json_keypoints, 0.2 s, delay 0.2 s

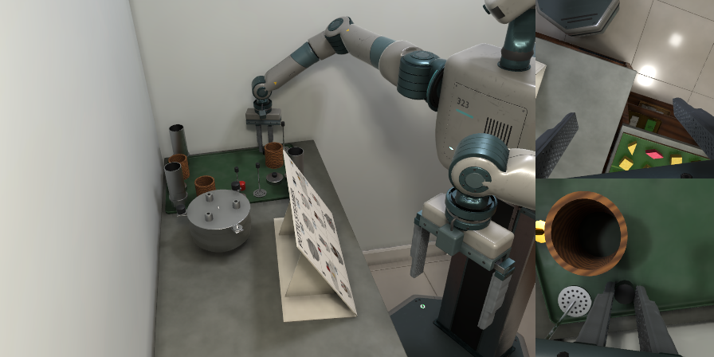R 197 -828 28, 0 0 -100, 73 -69 0, 27. L 548 251 398, 0 0 -100, 0 100 0, 128. Base. Camera 1094 558 1050, -44 -69 -58, -82 57 -5
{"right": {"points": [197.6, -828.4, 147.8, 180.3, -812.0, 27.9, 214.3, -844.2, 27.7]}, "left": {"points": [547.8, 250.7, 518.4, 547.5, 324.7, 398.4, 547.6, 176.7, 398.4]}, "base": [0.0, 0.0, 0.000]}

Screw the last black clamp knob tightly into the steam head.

{"right": {"points": [204.0, -822.9, 205.2, 195.2, -816.8, 85.3, 211.8, -828.0, 85.2]}, "left": {"points": [548.0, 250.2, 518.4, 547.7, 324.3, 398.4, 547.8, 176.3, 398.3]}}
